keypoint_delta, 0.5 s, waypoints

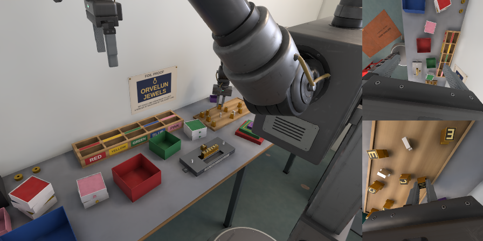R 267 663 1189, 0 100 0, -98 0 18, 17. L -177 177 552, 0 100 0, -49 0 87, 110. Base. Camera 703, 2 55 83, 100 -4 0

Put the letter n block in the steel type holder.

R482430449486499508519499491 L500500499 B500500500
